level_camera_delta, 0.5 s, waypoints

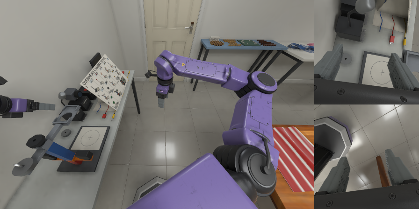R 34 407 384, 0 100 1, 34 -1 94, 65. L -539 378 313, 0 81 59, 100 -1 1, 82. Base. Camera 659, 0 75 66, 100 0 0

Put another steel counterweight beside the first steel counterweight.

R500500500 L440712482482465498500
